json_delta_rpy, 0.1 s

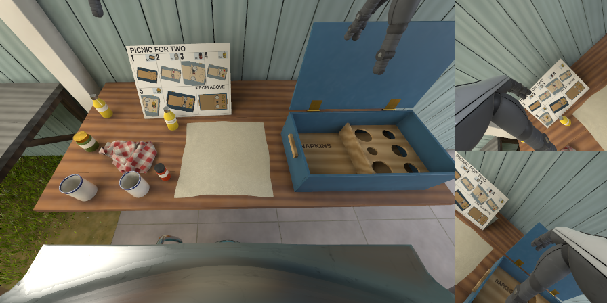R 445 -252 461, 0 0 -100, 100 0 0, 96, tips 15 -12 123, 21 106 124, 4 106 125. L 518 212 516, 0 0 -100, -100 0 0, 96, tips 15 12 123, 21 -106 124, 4 -106 125. Base. Head 0 57. Camera 113 0 628, 54 0 -84, 0 -100 0

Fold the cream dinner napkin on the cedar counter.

{"right": {"position": {"x": 0.7, "y": 3.4, "z": -7.9}, "thumb": {"thumb_x": 0.0, "thumb_y": 3.0, "thumb_z": 1.0}, "index": {"index_x": 0.0, "index_y": -3.0, "index_z": 1.0}, "middle": {"middle_x": 0.0, "middle_y": -3.0, "middle_z": 0.0}}, "left": {"position": {"x": -0.3, "y": -1.6, "z": -8.9}, "thumb": {"thumb_x": 0.0, "thumb_y": -3.0, "thumb_z": 1.0}, "index": {"index_x": 0.0, "index_y": 3.0, "index_z": 1.0}, "middle": {"middle_x": 0.0, "middle_y": 3.0, "middle_z": 0.0}}}
